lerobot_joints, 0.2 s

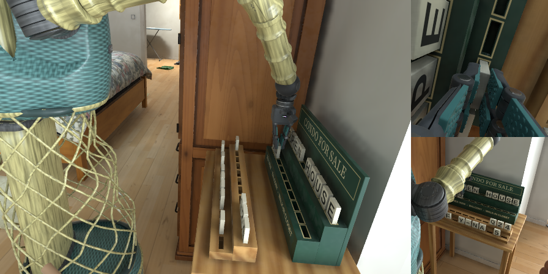R joints 109 17 32 84 122 43 -36, 840 -141 134, 3 0 -100, -98 18 -3, 12. Torso joints 772. Base. Camera 406 -1099 581, 13 91 -40, 99 -12 6
{"j1.pos": 108.9, "j2.pos": 17.1, "j3.pos": 32.2, "j4.pos": 84.0, "j5.pos": 121.8, "j6.pos": 43.5, "j7.pos": -35.5, "grip.pos": 10, "t1.pos": 772.4, "forward.pos": 0.0, "left.pos": 0.0, "turn_left.pos": 0.0}

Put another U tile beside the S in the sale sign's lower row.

{"j1.pos": 108.6, "j2.pos": 16.5, "j3.pos": 32.0, "j4.pos": 83.6, "j5.pos": 121.6, "j6.pos": 43.8, "j7.pos": -35.2, "grip.pos": 19, "t1.pos": 772.4, "forward.pos": 0.0, "left.pos": 0.0, "turn_left.pos": 0.0}
